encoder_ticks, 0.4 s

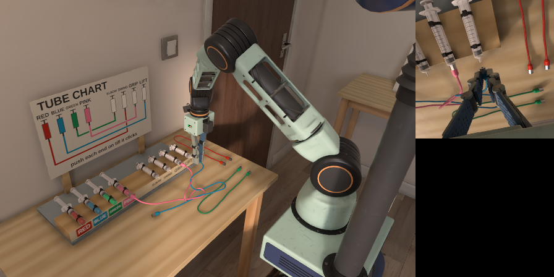R joints -20 46 -41 102 40 49 -41, 520 -87 76, -1 1 -100, 0 -100 -1, 10. Torso joints 365. Base. Camera -118 660 781, 53 -66 -53, -76 -64 4
1819,2573,1576,3206,2504,2603,1582,10,365,0,0,2048

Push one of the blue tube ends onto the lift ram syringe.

1823,2581,1577,3184,2500,2615,1589,0,365,0,0,2048
